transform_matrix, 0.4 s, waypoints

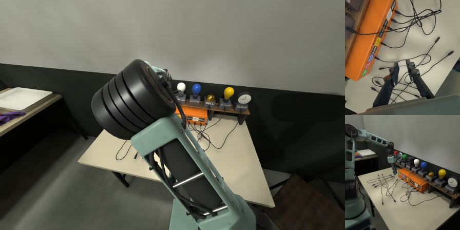R 489 256 1013, 12 -12 -99, -75 -66 -1, 26. Base. Camera 1 151 1512, 72 14 -68, 19 -98 0
matrix: 0.647 -0.753 0.116 0.489 -0.744 -0.658 -0.120 0.256 0.167 -0.008 -0.986 1.013; gripper: 0.026
base: 0.000 0.000 0.000

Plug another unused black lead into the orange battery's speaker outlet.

matrix: 0.238 -0.970 0.043 0.363 -0.957 -0.241 -0.162 0.174 0.168 -0.003 -0.986 1.007
